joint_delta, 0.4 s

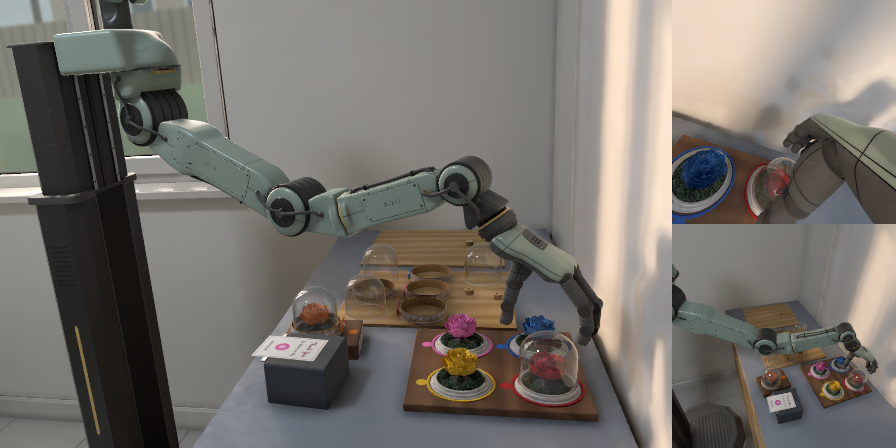R joints 20 59 48 0 -70 -1, 864 -269 119, 0 -1 -100, 94 -34 0, 105, tips 19 -6 149, 27 118 150, 5 118 150, -16 119 146. Torso joints 564. Base. Camera 750 -1186 550, -22 94 -27, 97 21 -8

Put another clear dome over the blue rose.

R446427661510407487501t500500500i500500500m500500500r500500500 B500500500
